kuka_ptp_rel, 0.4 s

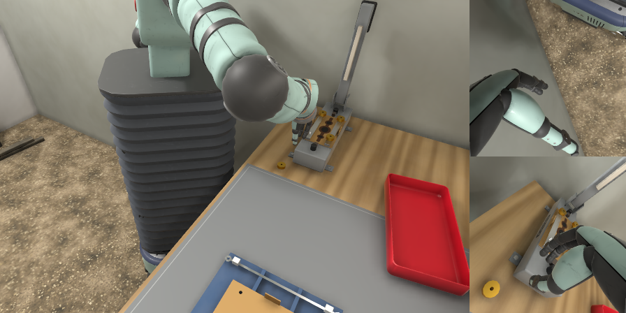R joints 20 81 -56 129 52 -36 32, 312 -250 858, -2 0 -100, 71 71 -1, 31, tips 13 18 104, 20 61 105, 6 61 105. L joints -28 10 0 51 0 -30 0, -103 383 500, -68 30 -67, -70 -1 71, 81, tips 13 10 103, 18 -89 104, 3 -89 105. Torso joints 310. Base. Camera -2 -906 1366, 15 75 -64, 98 -17 3

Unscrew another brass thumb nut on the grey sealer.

R: PTP_REL {A1 -1.89, A2 -21.71, A3 11.63, A4 -1.36, A5 -6.80, A6 -45.91, A7 49.99}
R: GRIP(30.8)
L: PTP_REL {A1 0.02, A2 0.00, A3 0.00, A4 -0.05, A5 -0.02, A6 0.03, A7 0.00}
